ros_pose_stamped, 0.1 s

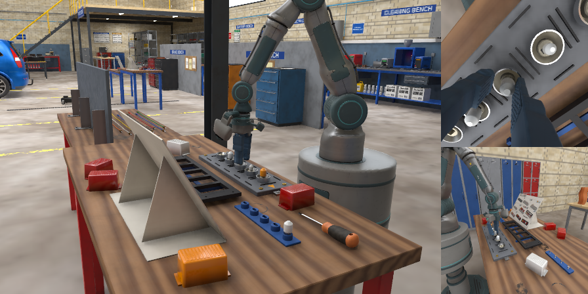R 345 -192 910, 3 0 -100, 90 44 3, 31. Base. Camera 1073 883 1301, -50 -83 -25, -86 51 1
pose: {position: {x: 0.3452, y: -0.1919, z: 0.9105}, orientation: {x: 0.530, y: 0.848, z: 0.009, w: 0.011}}
gripper: {position: 0.0309}
base: {forward: 0.0000, left: 0.0000, turn_left: 0.000}

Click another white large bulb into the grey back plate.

pose: {position: {x: 0.3456, y: -0.1910, z: 0.9251}, orientation: {x: 0.530, y: 0.848, z: 0.009, w: 0.011}}
base: {forward: 0.0001, left: -0.0001, turn_left: 0.000}
